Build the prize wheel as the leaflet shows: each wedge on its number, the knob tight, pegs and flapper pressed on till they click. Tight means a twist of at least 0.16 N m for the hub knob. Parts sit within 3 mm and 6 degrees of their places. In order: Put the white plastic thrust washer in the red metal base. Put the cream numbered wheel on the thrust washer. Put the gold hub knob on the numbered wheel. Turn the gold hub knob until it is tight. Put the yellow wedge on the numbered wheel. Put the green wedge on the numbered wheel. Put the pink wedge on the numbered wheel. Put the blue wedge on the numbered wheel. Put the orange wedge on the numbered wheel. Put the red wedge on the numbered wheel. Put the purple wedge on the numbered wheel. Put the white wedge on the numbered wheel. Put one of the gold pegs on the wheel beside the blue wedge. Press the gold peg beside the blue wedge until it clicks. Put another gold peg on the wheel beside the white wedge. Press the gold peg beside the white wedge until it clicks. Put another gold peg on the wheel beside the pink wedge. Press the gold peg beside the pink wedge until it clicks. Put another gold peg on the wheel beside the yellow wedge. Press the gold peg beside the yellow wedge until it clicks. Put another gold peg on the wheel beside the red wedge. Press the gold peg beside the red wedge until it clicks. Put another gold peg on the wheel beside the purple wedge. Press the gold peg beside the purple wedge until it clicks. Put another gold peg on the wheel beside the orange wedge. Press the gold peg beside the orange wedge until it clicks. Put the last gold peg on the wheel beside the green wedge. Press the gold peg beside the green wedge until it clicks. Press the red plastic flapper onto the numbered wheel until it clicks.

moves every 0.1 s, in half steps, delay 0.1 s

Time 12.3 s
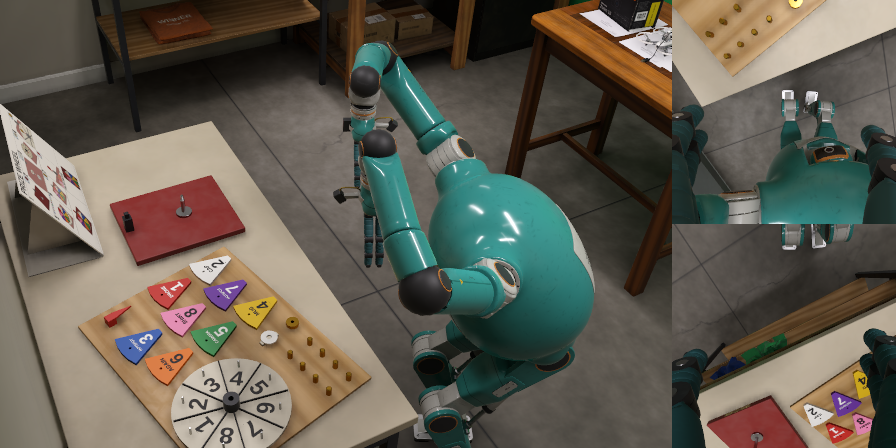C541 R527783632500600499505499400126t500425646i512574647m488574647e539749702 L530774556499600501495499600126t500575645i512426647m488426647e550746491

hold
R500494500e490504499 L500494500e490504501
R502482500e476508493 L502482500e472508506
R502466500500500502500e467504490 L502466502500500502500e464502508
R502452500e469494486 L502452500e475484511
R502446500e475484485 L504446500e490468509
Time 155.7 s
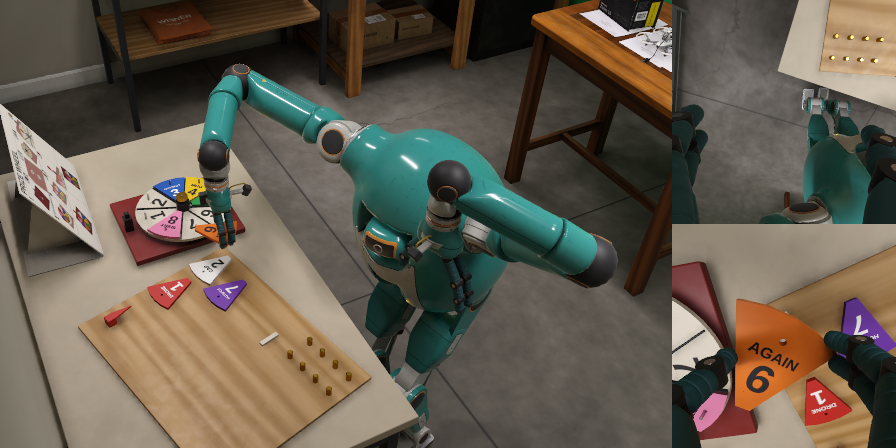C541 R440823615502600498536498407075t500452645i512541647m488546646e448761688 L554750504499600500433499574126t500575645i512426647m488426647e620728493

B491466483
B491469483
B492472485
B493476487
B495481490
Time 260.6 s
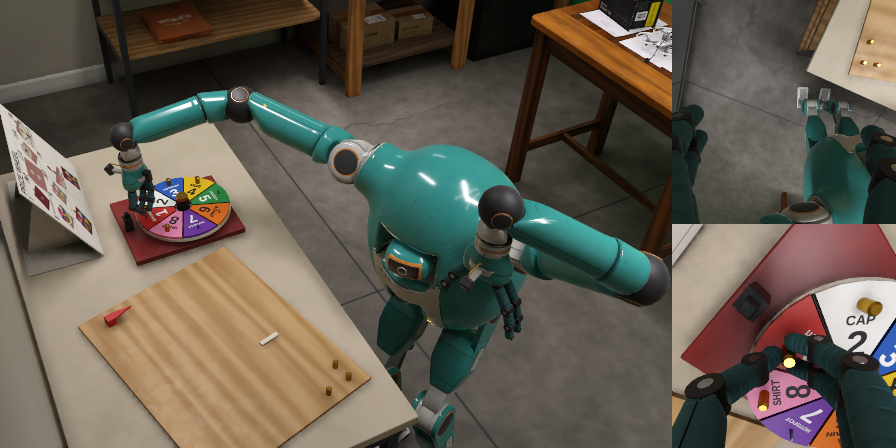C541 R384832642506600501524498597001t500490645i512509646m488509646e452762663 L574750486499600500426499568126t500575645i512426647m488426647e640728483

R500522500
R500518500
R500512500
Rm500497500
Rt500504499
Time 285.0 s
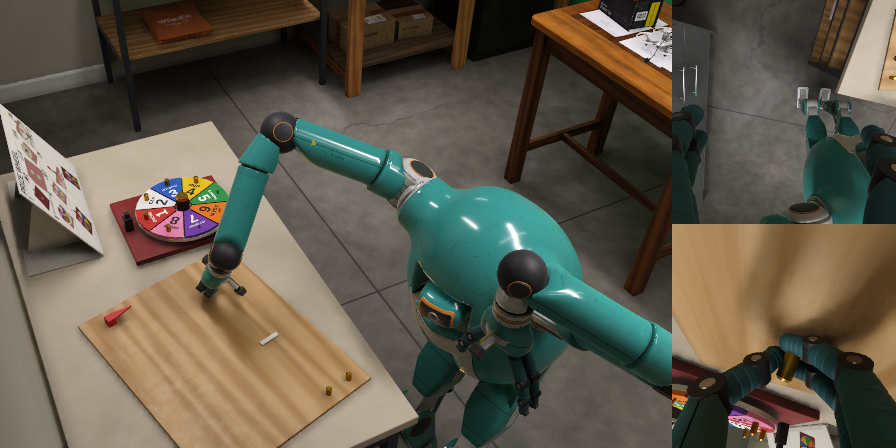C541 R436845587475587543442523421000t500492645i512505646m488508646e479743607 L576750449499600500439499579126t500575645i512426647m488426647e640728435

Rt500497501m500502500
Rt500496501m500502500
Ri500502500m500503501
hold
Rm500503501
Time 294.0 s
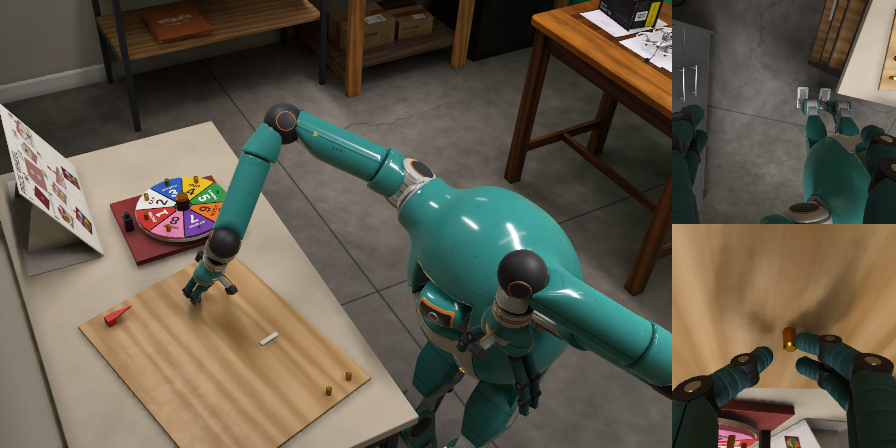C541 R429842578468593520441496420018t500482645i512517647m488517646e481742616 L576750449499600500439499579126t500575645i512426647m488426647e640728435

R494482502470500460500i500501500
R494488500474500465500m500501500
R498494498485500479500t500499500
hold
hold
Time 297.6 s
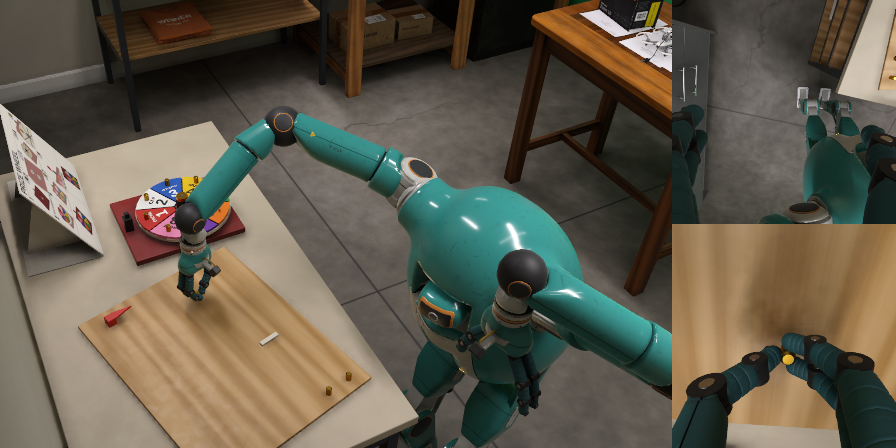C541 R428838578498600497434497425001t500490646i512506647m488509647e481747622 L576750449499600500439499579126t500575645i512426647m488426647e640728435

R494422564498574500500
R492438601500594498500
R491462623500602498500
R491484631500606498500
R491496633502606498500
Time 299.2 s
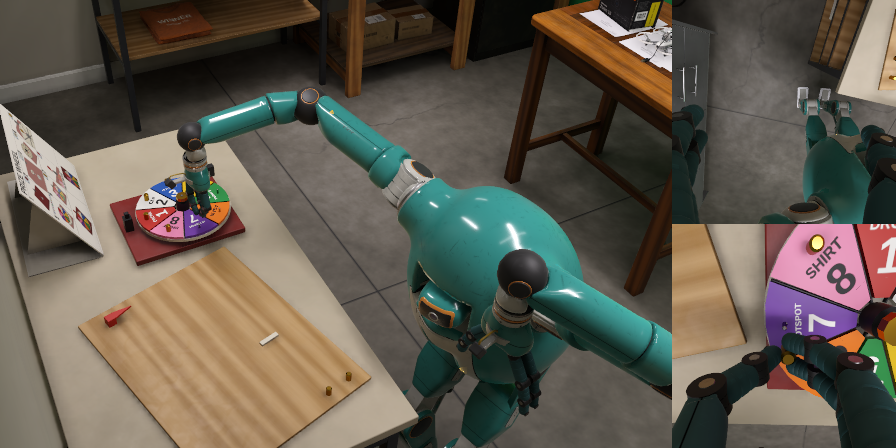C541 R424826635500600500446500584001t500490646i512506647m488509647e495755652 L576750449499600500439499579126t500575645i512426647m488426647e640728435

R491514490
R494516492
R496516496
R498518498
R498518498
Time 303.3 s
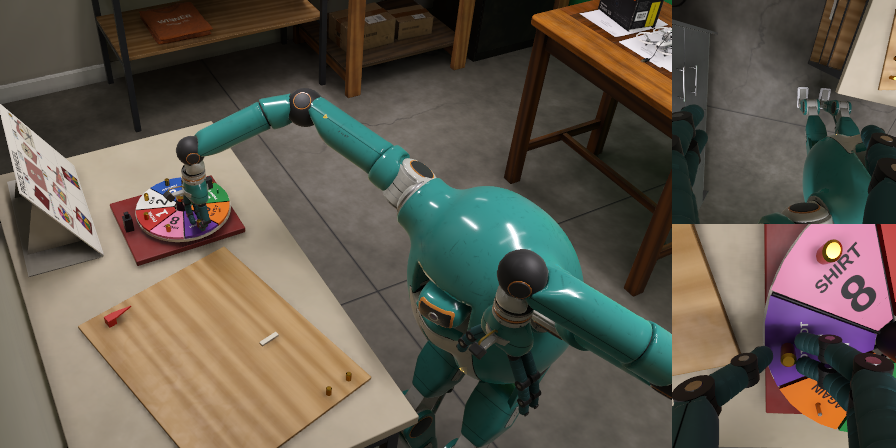C541 R422835633499600500445500584018t500482645i512517646m488517646e492753648 L576750449499600500439499579126t500575645i512426647m488426647e640728435

R498484500
R498476502
R496472508
R489480519
R483494527
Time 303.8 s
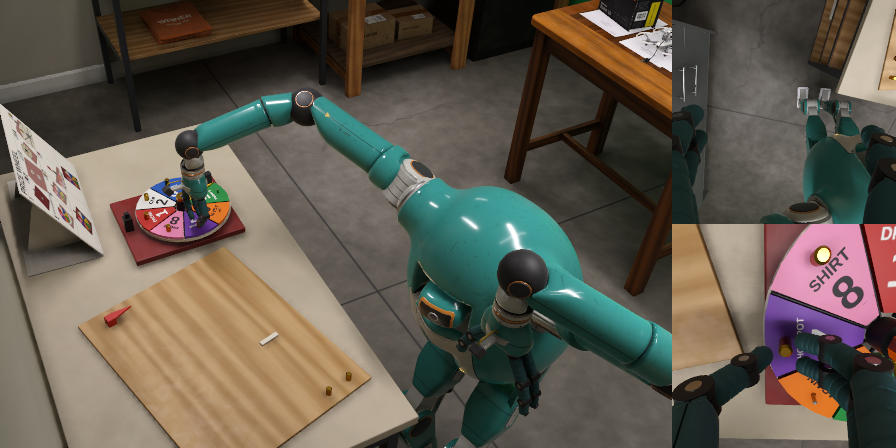C541 R421830634499600500445500584018t500482645i512517646m488517646e493753649 L576750449499600500439499579126t500575645i512426647m488426647e640728435

R489514519
R494528508
R498528502
R500530506
R498522504t500499501
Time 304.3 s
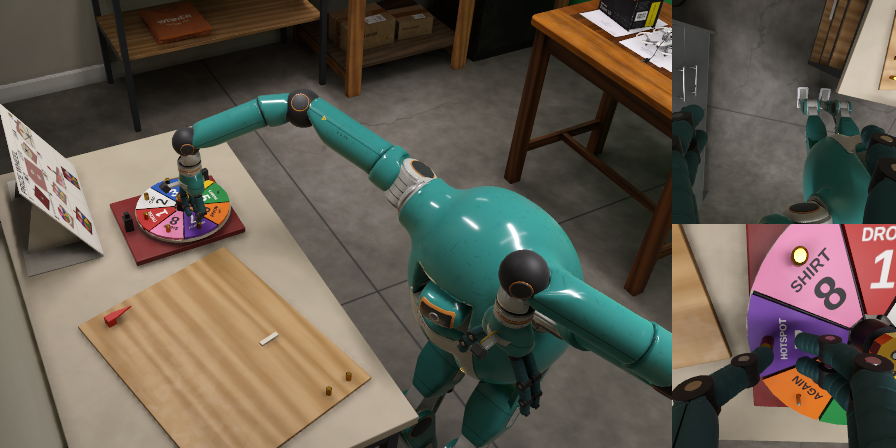C541 R419832637499600499445500584018t500483645i512517646m488517646e490752645 L577750449499600500439499579126t500575645i512426647m488426647e640728435

R498520508502500502500
R498520508t500497502
Rt500497503
R498518508t500496503
R500510508
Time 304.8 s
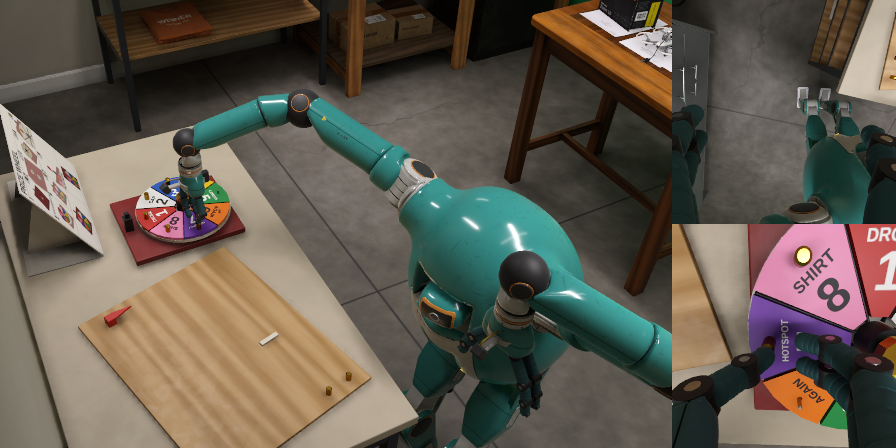C541 R419832636498600498445501583017t500484644i512517646m488517646e490752645 L577750449499600500439499579126t500575645i512426647m488426647e640728435

R500496506t500496503
R500468502
R500438498t500497502
R500420496t500501499
R502424496
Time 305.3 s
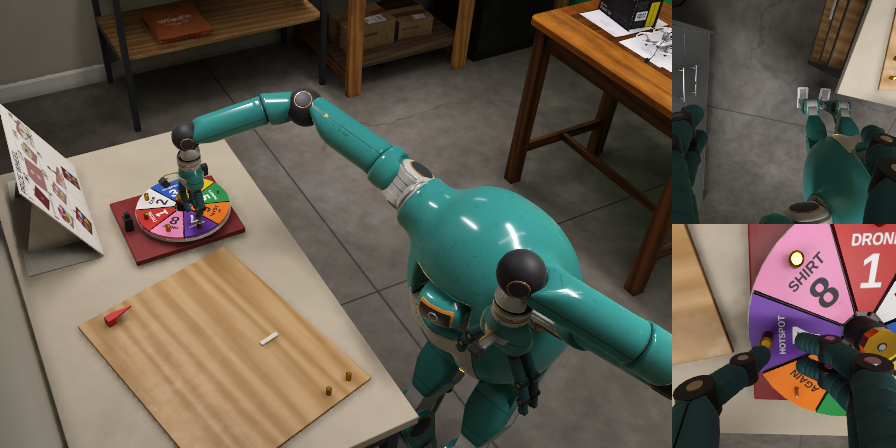C541 R419823637498600499445500583021t500479647i512517646m488517646e493753650 L576750449499600500439499579126t500575645i512426647m488426647e640728435

R500444498t500502498
R500466498t500501499
R500484500
hold
hold
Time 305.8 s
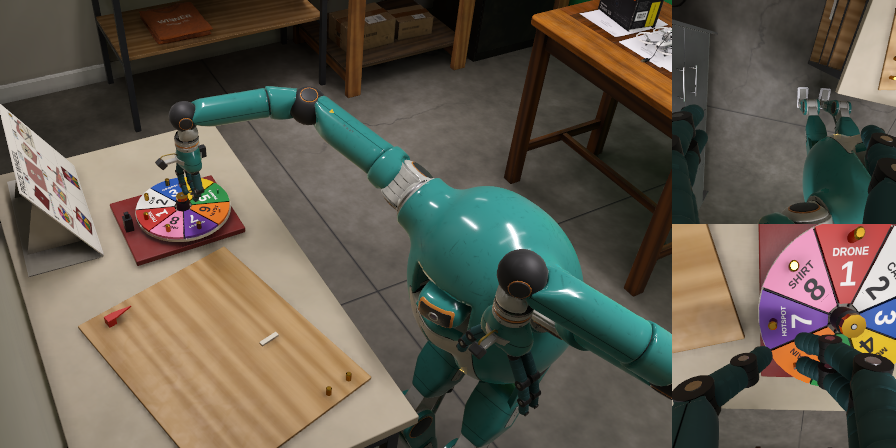C541 R419812637498600500445499584019t500482645i512517646m488517646e494753650 L576750449499600500439499579126t500575645i512426647m488426647e640728435

hold
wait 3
R500500498500498500500
R500502496500496500500
R502502496498494500500
R502502494498492500500
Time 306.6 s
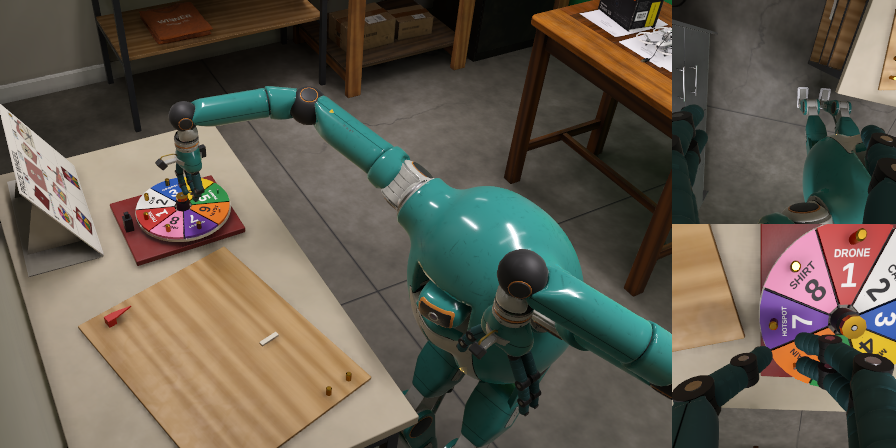C541 R419812636498600499443500582019t500482645i512517646m488517646e494753650 L576750449499600500439499579126t500575645i512426647m488426647e640728435

R502502492498490502500
R501504490498486504500
R503504488496484504500
R503506484496482502500e505514510
R503508480496478504500e503516510
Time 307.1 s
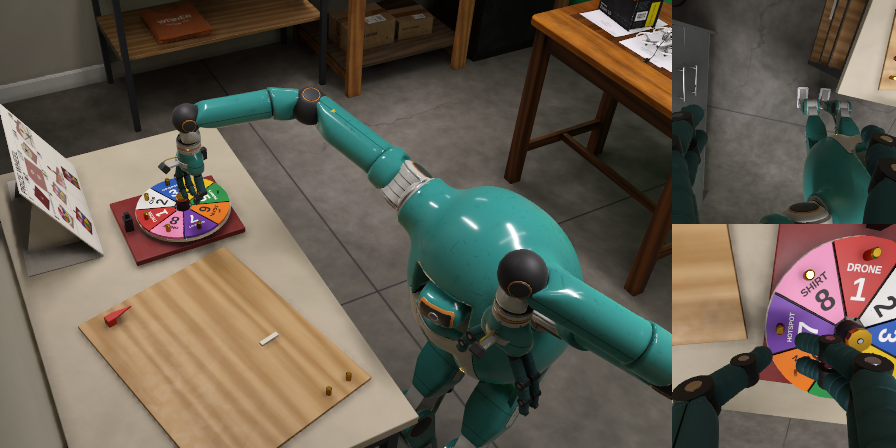C541 R420813633496600496433500574019t500482645i512517646m488517646e495755653 L576750449499600500439499579126t500575645i512426647m488426647e640728435

R503508474496476504500e505520512
R502508470496474504500e503520510
R502510464494470506500e500520508
R504512458494468508500e503524510
R503512452492466508500e498534508
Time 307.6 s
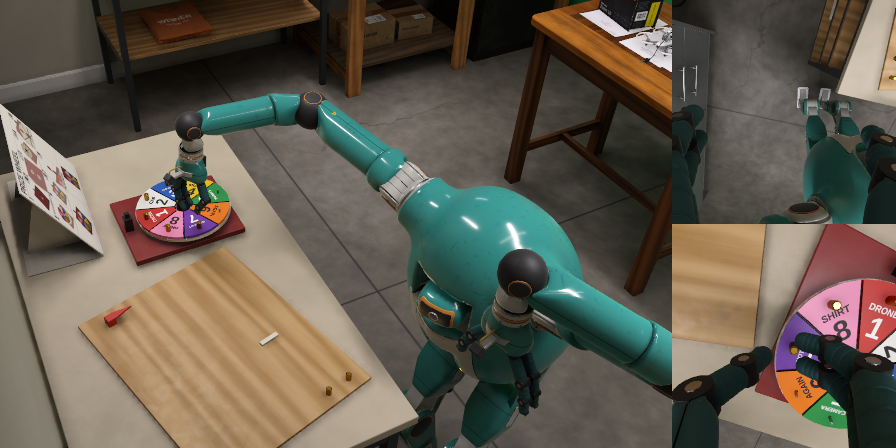C541 R420815625492599491417498556019t500482645i512517646m488517646e495759655 L576750449499600500439499579126t500575645i512426647m488426647e640727435

R503510442493462510500e494536504
R504510434493460510500e492536500
R506508426493458512500e488538497
R507506417491456513500e488540495
R511506409491456513500e483540489
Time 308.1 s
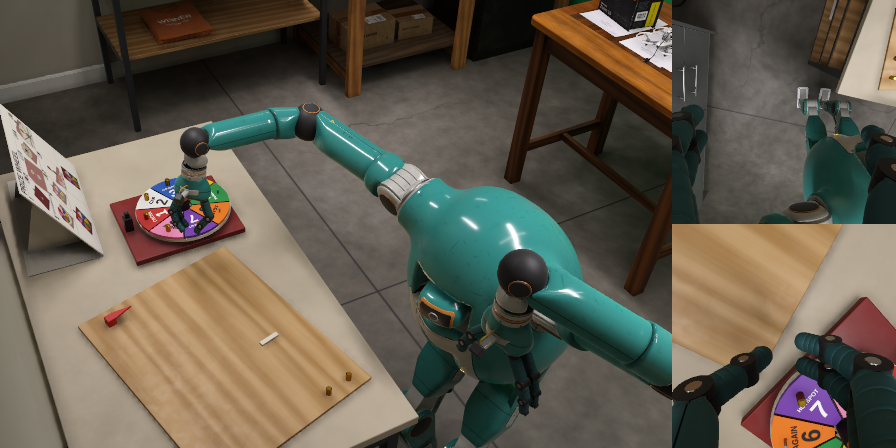C541 R422818605487597480402490519019t500482645i512517646m488517646e493771655 L576750449499600500439499579126t500575645i512426647m488426647e640728435

R515506403491456513500e481542483 Le500500500
R520504397489458511500e477544477
R526500390488460509500e474538471
R538514388490464503500e472544466
R546508383488468499500e470540458
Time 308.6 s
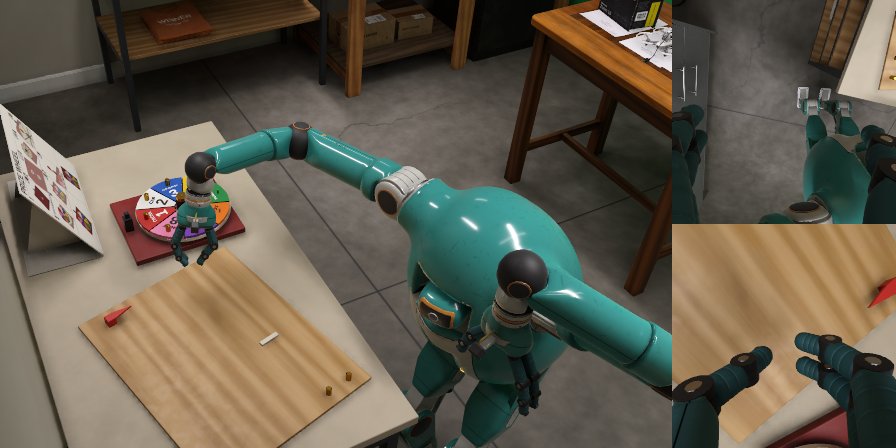C541 R428819576489593466403482483019t500482645i512517646m488517646e486782648 L576750449499600500439499579126t500575645i512426647m488426647e640728435

R556510383490470495500e467536452
R564510384492470492500e465530444
R572506384493470490500e465524440
R578498387495470490500e466516436
R584498393498470492500e466512430
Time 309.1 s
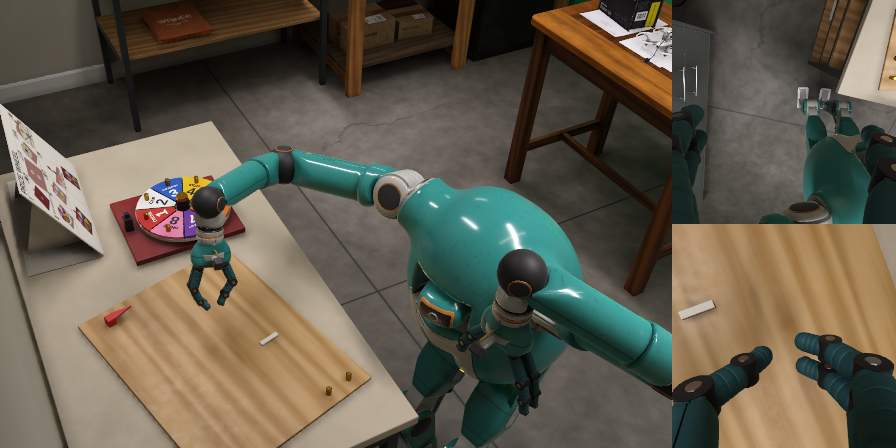C541 R445821548504591460410486460019t500482645i512517646m488517646e479788636 L576750449499600500439499579126t500575645i512426647m488426647e640728435

R587490401500470494500e468502428
R589490409502468496500e470496426
R589484417504468500500e474488423
R590484427506470502500e478484423
R589482437506470504500e480476425
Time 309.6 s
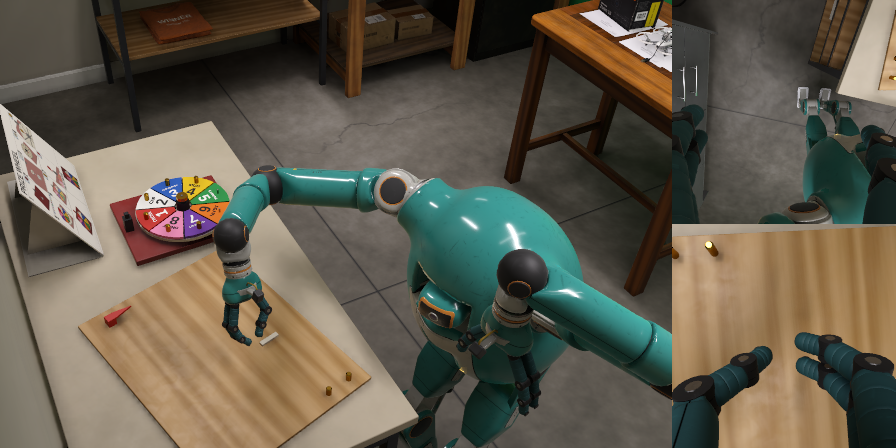C541 R469818523517592465425490435019t500482645i512517646m488517646e470788616 L576750449499600500439499579126t500575645i512426647m488426647e640728435

R585486449508470506500e484472429
R580486457508472508500e488468431
R574484466509474510500e492462434
R569490474511476509500e495462438
R561490481511478511500e499460442
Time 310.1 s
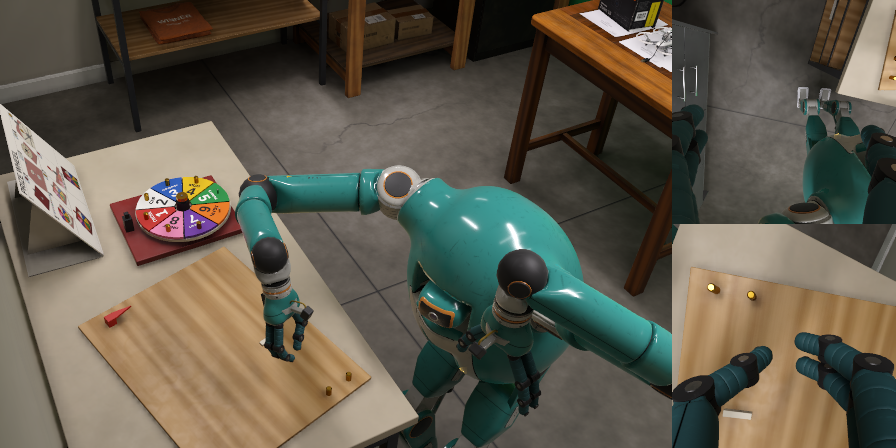C541 R491814512518596478445492417019t500482645i512517646m488517646e467780597 L576750449499600500439499579126t500575645i512426647m488426647e640728435

R553492487511480513500e501462448
R548492493509482514500e503462454
R542496496509484512500e506464458
R534494498509486512500e506464464
R528496500509486512500e506470468
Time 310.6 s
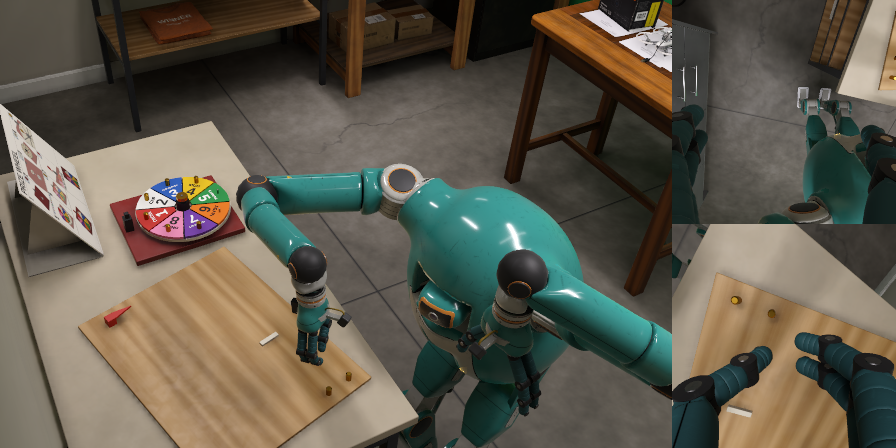C541 R504813509509599490461494408019t500482645i512517646m488517646e467770583 L576750449499600500439499579126t500575645i512426647m488426647e640728435

R524498503509488510500e506474472
R518496503506492508500e507474478
R514498503504494508500e507478482
R510500501504496506500e505486486
R506498502502496504500e504490492
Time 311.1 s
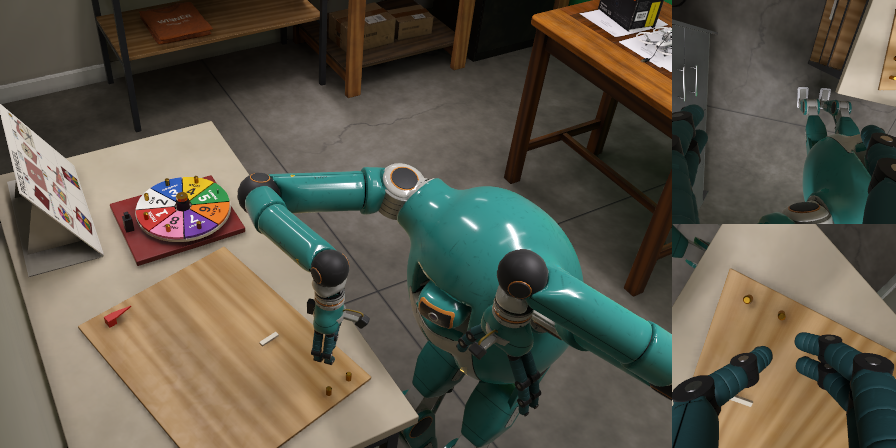C541 R509812510501600497469497405019t500482645i512517646m488517646e469762576 L576750449499600500439499579126t500575645i512426647m488426647e640728435

R504500502e502494496
hold
hold
R498498500500500502500
R500500500
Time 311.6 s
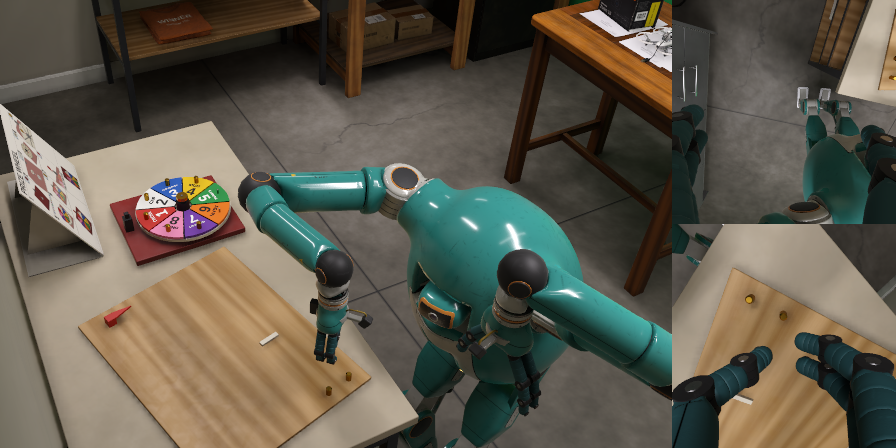C541 R510812510500600497470497405019t500482645i512517646m488517646e469761574 L576750449499600500439499579126t500575645i512426647m488426647e640728435

R500502500
R500512500
R500526500
R500548500
R500568500
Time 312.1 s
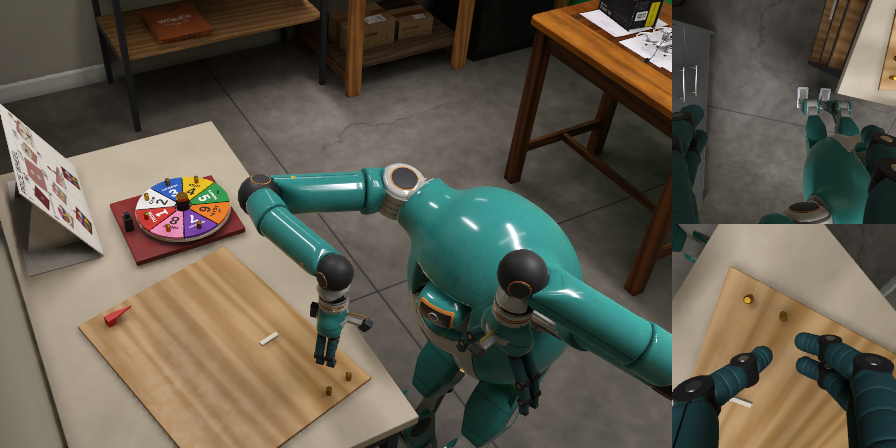C541 R510816510499600497470497405019t500482645i512517646m488517646e469762574 L576750449499600500439499579126t500575645i512426647m488426647e640728435

R500578500
R500576500
R500556500
R500534500
R502516500
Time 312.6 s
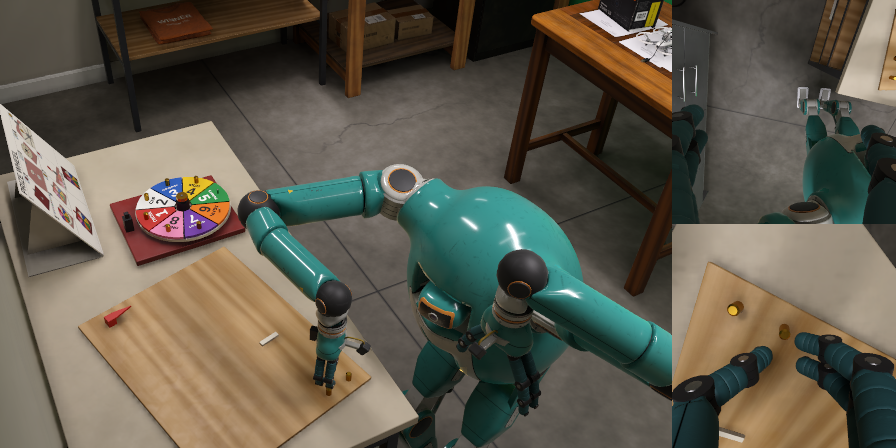C541 R509834510499600498470497405019t500482645i512517646m488517646e468774574 L576750449499600500439499579126t500575645i512426647m488426647e640728435

hold
hold
hold
R498508500
R498520502
R500536502
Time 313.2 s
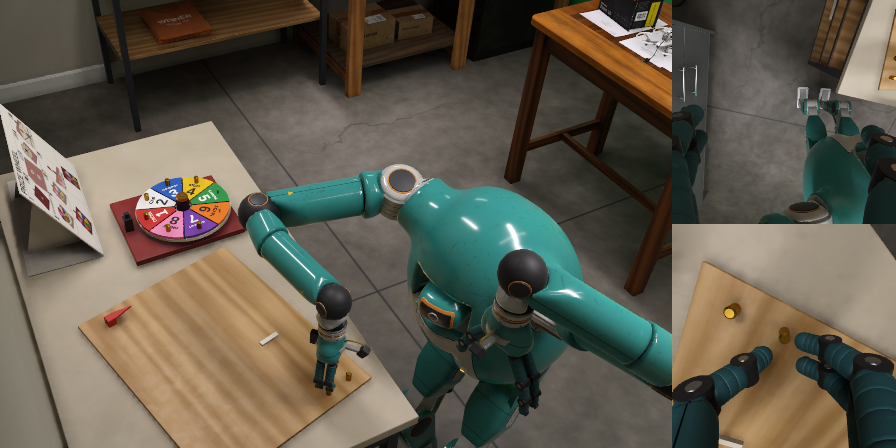C541 R509837510499600498470497405019t500482645i512517646m488517646e468775574 L576750449499600500439499579126t500575645i512426647m488426647e640728435

R500544500
R500538500
R500526500
R500514500
hold
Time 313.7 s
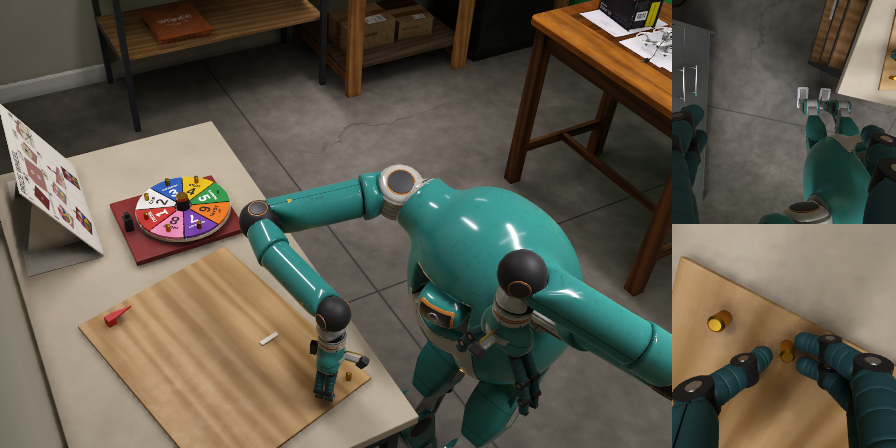C541 R510845511499600498470497405019t500482645i512517646m488517646e469780574 L576750449499600500439499579126t500575645i512426647m488426647e640728435

hold
Rt500504500i500496500m500496500
Rt500505500
Rt500505500i500495500m500496500
Rt500505500i500495500m500496500
Rt500505500i500495500m500496500
Rt500505500i500495500m500496500
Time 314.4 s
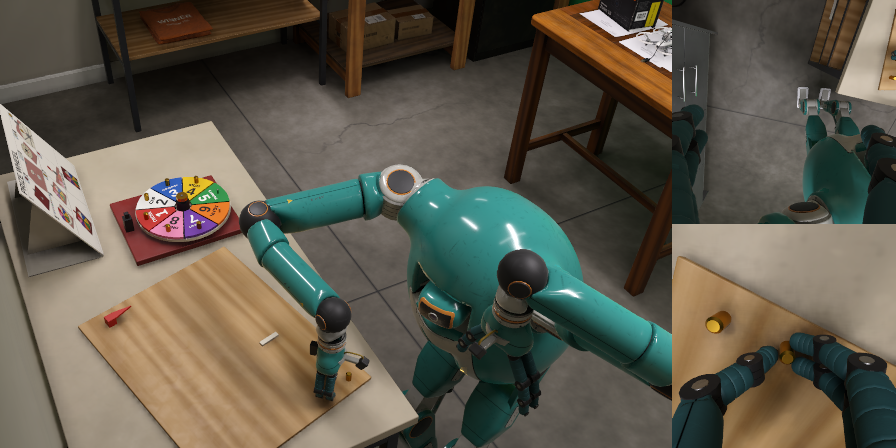C541 R510845510499600497470497405007t500488645i512512647m488513646e469780574 L576750449499600500439499579126t500575645i512426647m488426647e640728435

Rt500501500i500499500m500495500
Rt500499500m500495500
Rt500501499i500499499m500499500
Rt500506498i500496499m500499499
Rm500500499
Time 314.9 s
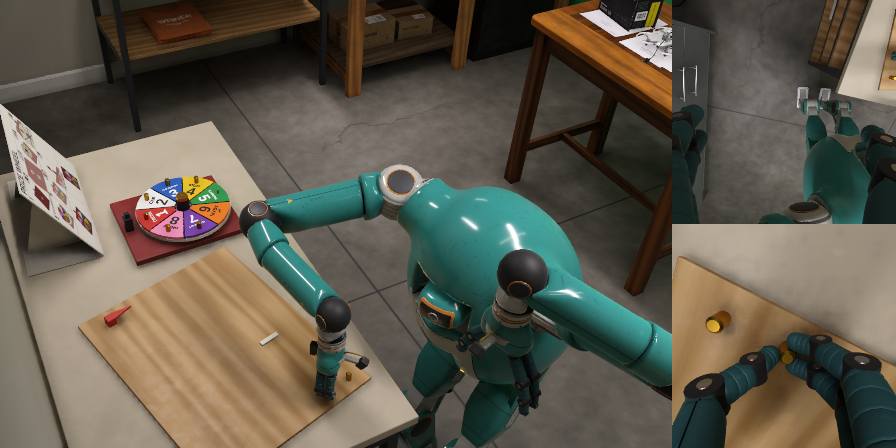C541 R510845510499600497470497405004t500488646i512510647m488509647e469780574 L576750449499600500439499579126t500575645i512426647m488426647e640728435

hold
Rt500503499m500498499
hold
hold
R500486500
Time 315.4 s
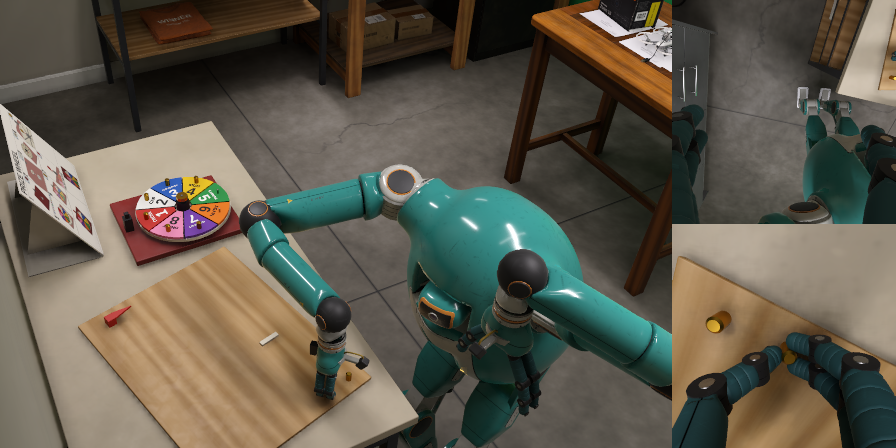C541 R510845510499600497470497405002t500490646i512510647m488510646e469780574 L576750449499600500439499579126t500575645i512426647m488426647e640728435

R498468502
R493442510500504500500e495458516
R486426529500508500500i500496498
R469428560500514500500t500504499m500497499
R451446593500522500500
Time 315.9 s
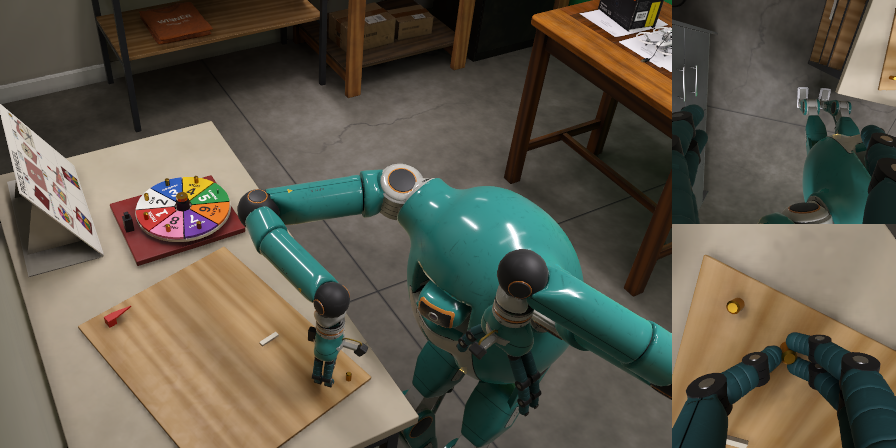C541 R507832515499600497466497406002t500490646i512510647m488510646e467770582 L576750449499600500439499579126t500575645i512426647m488426647e640728435

R440466612500528500500t500504498
R438486618502534502500
R439498620502536502500
R438500618500538502500
R439500620500538502500
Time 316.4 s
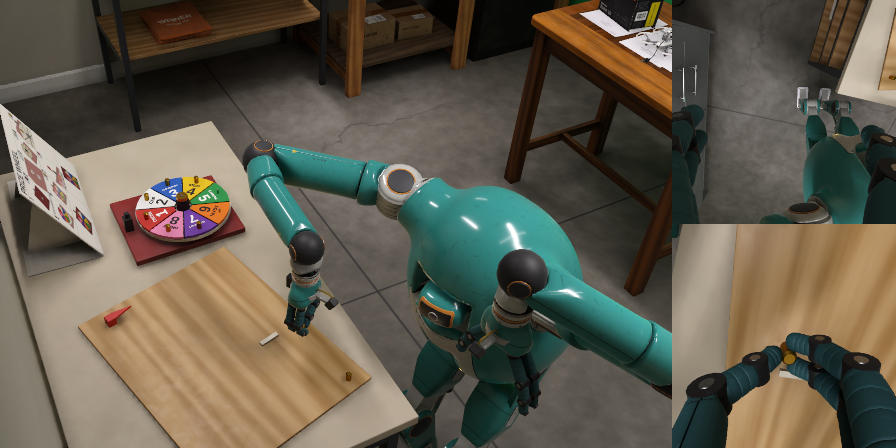C541 R493826542497600497444496418002t500491645i512510647m488510646e469764614 L576750449499600500439499579126t500575645i512426647m488426647e640728435

R439500620502538502500
R439500620502538502500
R438498618500538502500
R438498618500538502500
R439500620500538504500e587458559
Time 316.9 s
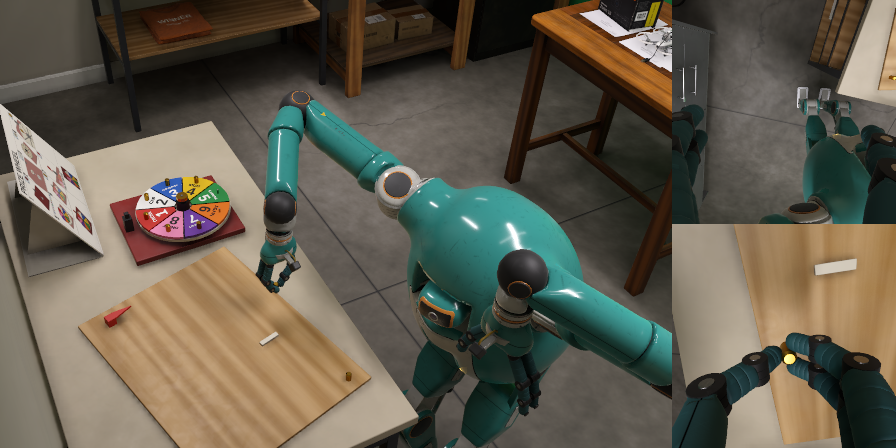C541 R474826577495600499416495446002t500491645i512510647m488510646e495748650 L576750449499600500439499579126t500575645i512426647m488426647e640728435

R439500620500538504500
R436498618498538502500
R438500618500538502500
R438500618500538504500
R438500618498538504500e531492512
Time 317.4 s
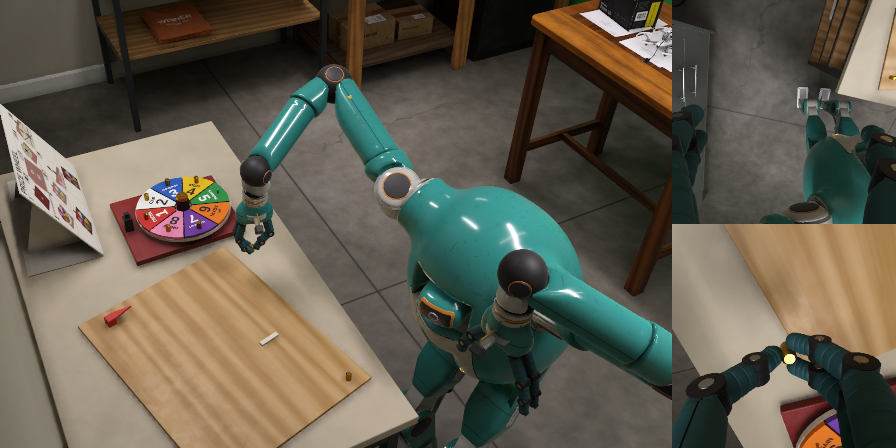C541 R458826609492600500403492478002t500491645i512510647m488510646e512740658 L576750449499600500439499579126t500575645i512426647m488426647e640728435

R439500620498538502500e519500509
R438500618500536502500e506502504
R440500616500534504500e496504500
R448500603500528504500
R455500587500524502500
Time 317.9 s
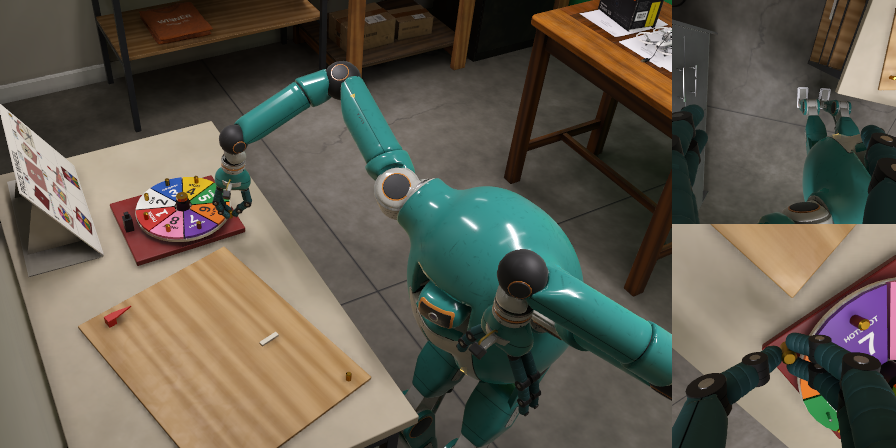C541 R441826640490600501401490512002t500491645i512510647m488510646e513741659 L576750449499600500439499579126t500575645i512426647m488426647e640728435

R469506560500516502500
R482510533500510502500
R493506512
hold
hold
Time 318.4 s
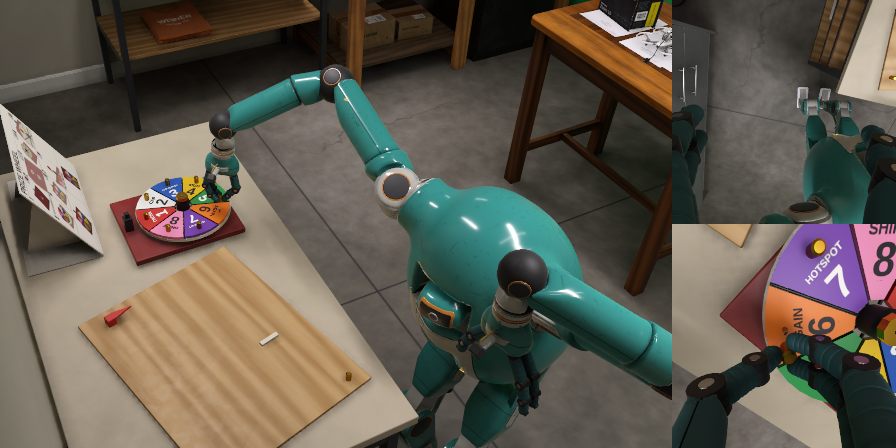C541 R435827652489599501403489523002t500491645i512510647m488510646e510743659 L576750449499600500439499579126t500575645i512426647m488426647e640728435

R500500500
hold
R498504496
R498508494
R496512492500500498500
R496514494
